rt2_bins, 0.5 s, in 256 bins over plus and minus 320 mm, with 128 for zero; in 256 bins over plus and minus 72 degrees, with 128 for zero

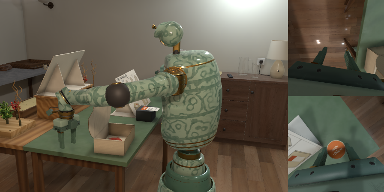R 304 -813 82, 33 -21 -92, -50 -87 2, 56. L 522 391 120, 0 0 -100, -35 -94 -1, 56. Base. Camera -23 1471 646, 18 -95 -25, -98 -19 2

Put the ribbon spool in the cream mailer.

0 128 128 138 128 128 128 158 128 128 128 128 128 128 125 128 128 128
